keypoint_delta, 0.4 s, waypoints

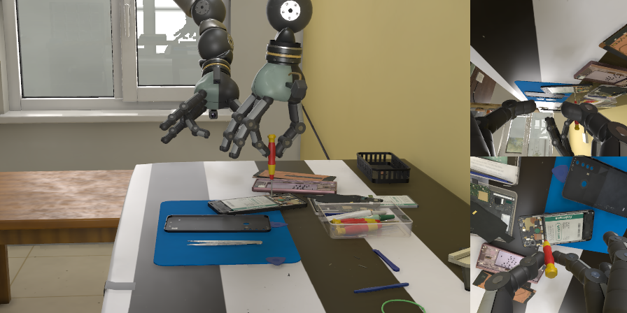R 65 250 1163, -10 99 0, -93 -10 -37, 6, tips 0 -12 144, 23 78 145, 0 11 146, -23 78 145. L -33 263 1324, 4 71 -71, 100 0 5, 29, tips 0 24 129, 23 -102 129, 0 -23 131, -23 -103 129. Base. Camera 1051, 0 22 97, 100 0 0

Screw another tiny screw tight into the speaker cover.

R500500500495499498505500502t500518492i500501500m500471484r500500500 L500499499505502502496502502t500500500i500501501m500500500r500500500 B500500499
